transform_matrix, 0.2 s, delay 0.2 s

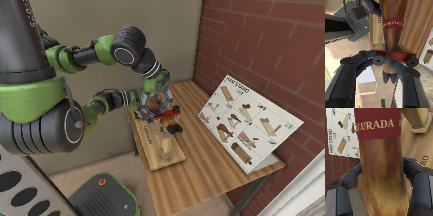R 408 -204 192, 57 -52 -64, -71 9 -70, 78, tips 0 -43 145, 12 50 147, -12 55 146. L 301 -299 306, -1 2 -100, 82 -56 -2, 18, tips 0 19 145, 12 -14 146, -12 -17 147. Base. Camera -18 -585 646, 62 50 -61, 63 -78 0
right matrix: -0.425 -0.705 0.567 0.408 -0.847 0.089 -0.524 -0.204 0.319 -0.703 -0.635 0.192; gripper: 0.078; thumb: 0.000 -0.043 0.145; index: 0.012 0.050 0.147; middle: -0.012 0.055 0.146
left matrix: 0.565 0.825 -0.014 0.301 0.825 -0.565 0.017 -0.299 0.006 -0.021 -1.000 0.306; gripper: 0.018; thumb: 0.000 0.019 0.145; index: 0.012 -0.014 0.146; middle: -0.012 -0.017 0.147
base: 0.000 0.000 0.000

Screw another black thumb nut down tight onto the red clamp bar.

right matrix: -0.426 -0.710 0.560 0.406 -0.847 0.095 -0.524 -0.204 0.319 -0.697 -0.642 0.196; gripper: 0.064; thumb: 0.000 -0.014 0.139; index: 0.012 0.019 0.143; middle: -0.012 0.021 0.143
left matrix: 0.620 0.785 -0.005 0.301 0.785 -0.620 0.007 -0.300 0.002 -0.008 -1.000 0.308; gripper: 0.020; thumb: 0.000 0.021 0.145; index: 0.012 -0.016 0.146; middle: -0.012 -0.019 0.147
